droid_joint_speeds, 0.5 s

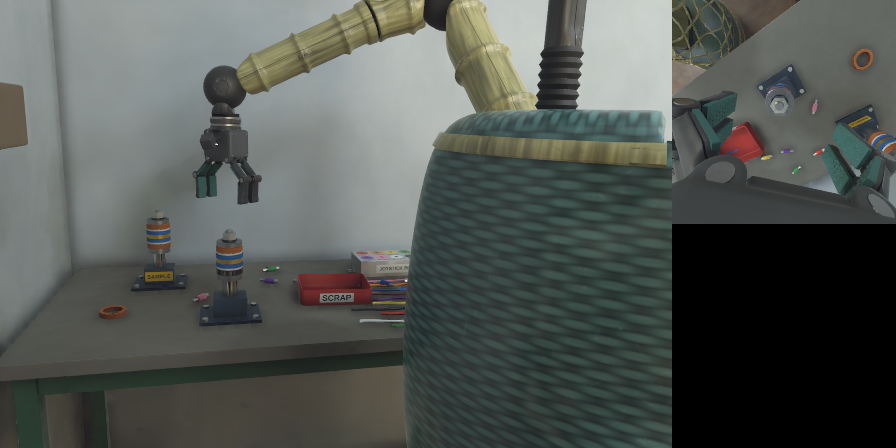R joints 149 25 31 103 141 64 130, 713 -170 257, 0 1 -100, 100 -5 0, 112. Torso joints 609. Base. Camera -58 634 433, 52 -83 -20, -85 -53 3

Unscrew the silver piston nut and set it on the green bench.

[-0.03, 0.01, -0.03, -0.04, -0.01, 0.01, 0.17, 0.00, 0.000, 0.000, 0.000, 0.000]
